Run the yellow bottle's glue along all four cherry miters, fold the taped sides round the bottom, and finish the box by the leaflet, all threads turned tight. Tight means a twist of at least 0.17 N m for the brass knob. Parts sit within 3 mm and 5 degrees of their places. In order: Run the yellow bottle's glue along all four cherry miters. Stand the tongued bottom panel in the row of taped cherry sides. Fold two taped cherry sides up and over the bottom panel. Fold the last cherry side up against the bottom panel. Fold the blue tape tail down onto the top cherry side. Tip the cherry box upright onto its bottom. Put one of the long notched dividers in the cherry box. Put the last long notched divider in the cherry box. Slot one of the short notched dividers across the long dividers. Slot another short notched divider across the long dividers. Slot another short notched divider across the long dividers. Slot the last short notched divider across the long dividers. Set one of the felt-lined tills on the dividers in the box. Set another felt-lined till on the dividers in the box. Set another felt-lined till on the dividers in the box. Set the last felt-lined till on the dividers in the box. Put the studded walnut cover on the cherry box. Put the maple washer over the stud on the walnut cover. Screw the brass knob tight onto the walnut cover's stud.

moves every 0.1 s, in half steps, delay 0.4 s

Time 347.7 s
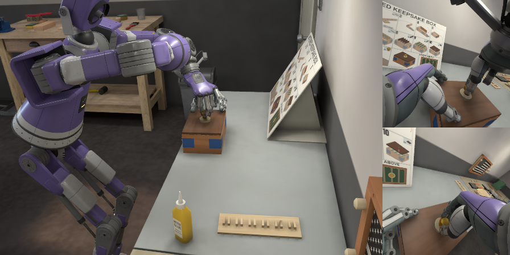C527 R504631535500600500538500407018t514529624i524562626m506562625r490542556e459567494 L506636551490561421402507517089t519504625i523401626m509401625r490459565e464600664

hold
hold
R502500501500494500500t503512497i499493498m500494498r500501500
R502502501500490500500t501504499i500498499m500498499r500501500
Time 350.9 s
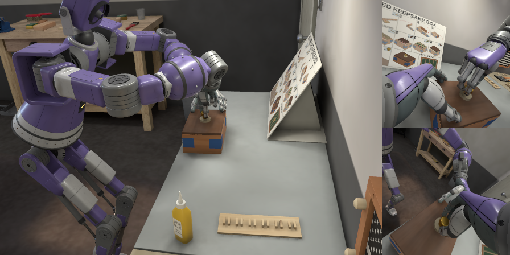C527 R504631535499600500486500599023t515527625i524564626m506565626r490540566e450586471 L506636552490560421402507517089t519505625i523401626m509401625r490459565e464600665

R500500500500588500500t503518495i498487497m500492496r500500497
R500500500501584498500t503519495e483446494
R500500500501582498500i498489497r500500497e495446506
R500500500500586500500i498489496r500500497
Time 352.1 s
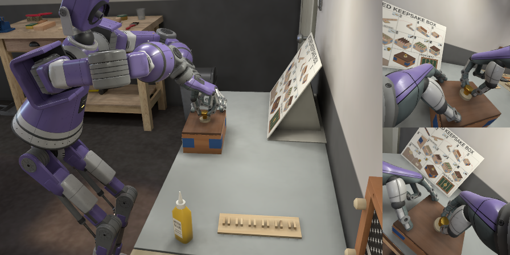C527 R504631534499600500599501488018t513530624i525562626m506562625r490540559e446567471 L506636551490561421402507517089t519504625i523401626m509401625r490459565e464600665

R502502501498616504500e530488594 Lt496500500i500501500r500500499
R502502501498614504500t506519494r500502499e519476591
R502502501499616502500e512480585
R502502501500600500500e511494566 Lm497502501
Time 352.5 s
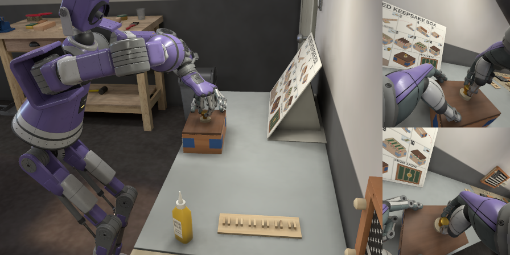C527 R504631534500600501560501420018t513529625i525562626m506562625r490541557e457566488 L506636551490561421402507517089t519504625i523401626m509400625r490459565e464600665

R502500501500556500500 Lt496500500
R503500499500518500500 Lt496499500r500500499
R503502499 Lt496498500i500501500
Rt507519494 Lt496497500m497503500r500500498
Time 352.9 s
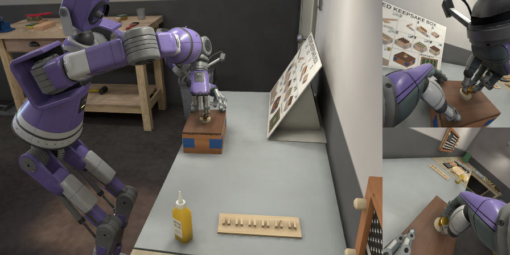C527 R503631535500600500482500402018t514529624i525562626m506562625r490543555e461563506 L506636551490561421402507517088t519504625i523402626m509400625r490459564e464600665

Rt506516495i498491497m499494497 Li500501500r500500497
R503502499502496501500t502507499i499496499m500498499 Lt496498500
R503502499502492501500t499500500i500501500m500501500 Lt496499500m497503501
R503502499502488501500t500499500i500501500 Lt496500500i500499500m497502501
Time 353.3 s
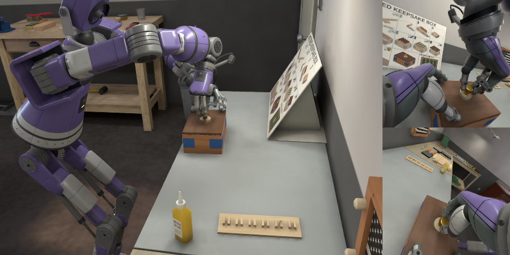C527 R504631535500600499458499409018t514530624i525562626m506562625r490544555e462564511 L506636551490561421402507517087t519504625i523402626m509400625r490459563e464600665

R504502500501486503500t500499500i500502500m500502500 Lr500500501
R503502499501456503500t500498500i500502500m500502500 Lr500500502
R502502501502416501500t500496500i500505500m500505500 Lt496501500i500499500
R500500500502394501500t501494500i500507500m500508500r500498505e475458449 Lm497501500r500500502
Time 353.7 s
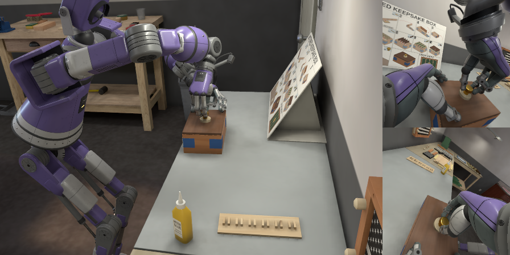C527 R504631535501600499461499408019t514528625i525563626m506562625r490544555e462563510 L506636551490561421402507517087t519504625i523403626m509400625r490459561e464600665

R500500500502390501500m500506500r500497506
R500502500502388501500t501498499m500503500r500498507e470484419 Lt496498500i500501500m497502500
R500500500501388498500i499500499r500499506 Lt496495500i500503500m497504500r500500499
R500500500501390498500t501501500i499500500 Lt496494501m497504501r500500497
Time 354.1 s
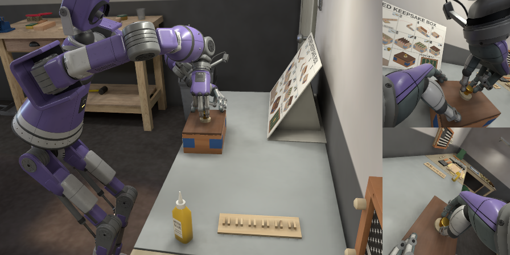C527 R504631534500600500494500400025t513526625i525566626m506565625r490544555e460560506 L506636551490560421402507517088t519504625i523402626m509401625r490459562e464600665

R502500501500390500500r500499503 Lt496495501
R503500499502390501500e449514411 Lt496498500i500499500m497503501r500500497
R501502498502388501500r500500501 Lt496500500m497502501r500499499
R501500498502398501500 Lt496501500i500498500r500499500
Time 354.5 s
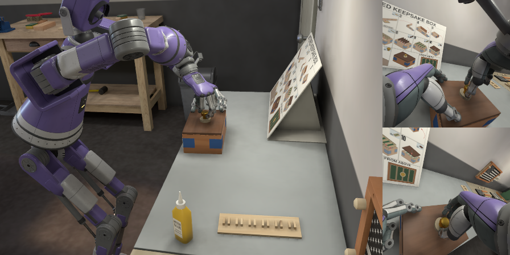C527 R504631534500600500568500427035t514522624i524571626m506571625r490541563e454556491 L506636551490561421402507518087t519504625i523403626m509401625r490459563e464600665

R501502498502408501500e464514452 Lt496501500r500500502
R504502497502416501500
R504500497503422499500 Lt496497500i500502500m497503500
R505500498503426499500 Lt496492500i500504500m497506500r500500499
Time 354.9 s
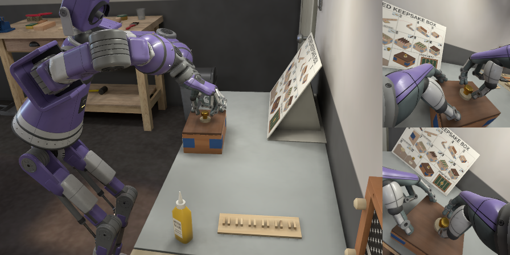C527 R504631535499600499600501499034t515522625i524571626m506571625r490540566e445558472 L506636552490561421402507517085t519502625i523403626m509400625r490459560e464600665

R504500500501424498500e507576481 Lr500500497
R503502499500414500500e520604492 Lt496495500m497505500
R500504496500408500500t500502500i500497500m500499500e529596510 Lt496500500i500498500m497503501r500499497
R501502498500400500500t500506500i500494500m500495500 Lt496503500
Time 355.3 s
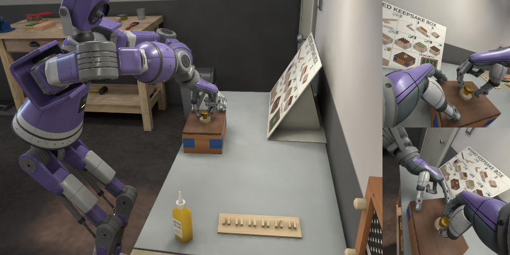C527 R504631535499600500581501559034t515522625i524571626m506571625r490540566e439562464 L506636552490561421402507517086t519502626i523402626m509401625r490459562e464600665

R501500503500394500500i500494500 Lt496504500i500497500m497502501r500499501
R501502503500430500500t500505500i500493500m500495500 Lm497501500r500500502
R502502501500478500500t500505500i500493500m500495500 Lt496505499r500501503
R501500498498538499500t500500499i500498499m500495500e476486472 Li500499500m497500500r500501503
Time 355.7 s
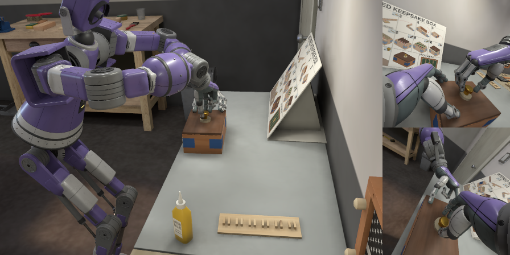C527 R504631534499600500535500594033t515523625i524571626m506571625r490540566e443580463 L507636551490561421402507517080t520498626i523406626m509401625r490459559e464600665

R501500498498584499500m500495500 Lr500501503
R501500498498600499500t500505499i499494499m500499500e451460450
R501500498500594500500t501517496i498488497m500494497r500500498e461446466
R501500498501584498500t503527491i497483495m499489494r500500497 Lt496503499r500500501
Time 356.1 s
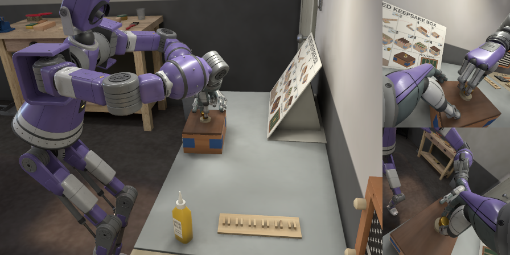C527 R504631535499600500487499599022t515528625i524564626m506565625r490540566e450585471 L507636551490560421402507517083t520500626i523403626m509402625r490458560e464600665

R500502500501582498500t504531488i497482493m499486493e482442495 Lr500500501
R502502501500580500500r500500497e494442508
R502502501500580500500r500500497 Lr500500501
R502502501500586500500m500488495
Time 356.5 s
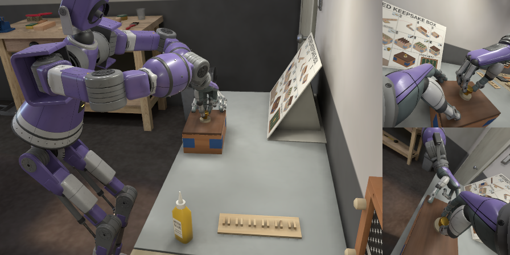C527 R504631535499600499547501588019t515529624i524563626m506563626r490540566e442577462 L506636551490561421402507517085t519501626i524402626m509401625r490459563e464600664

R503502499500592500500r500500497e530480538
R503502499500602500500
R503502499500610500500e551478571 Lr500500501
R504502500500614500500t506529488r500501498
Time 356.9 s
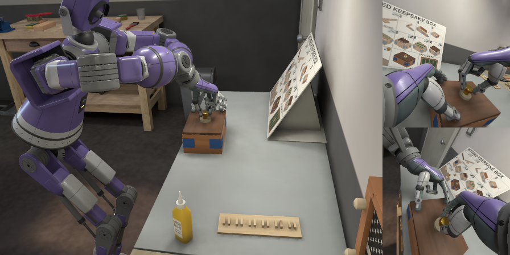C527 R504631535499600499588501548017t513531624i525562626m506562625r490540562e440567463 L506636551490561421402507517086t519502625i524402626m509401625r490459564e464600664

R503502499500614500500e555492594
R502502501499612502500
R503502499499614502500t507530488i496483494r500501498
R503502499499614502500e538522583
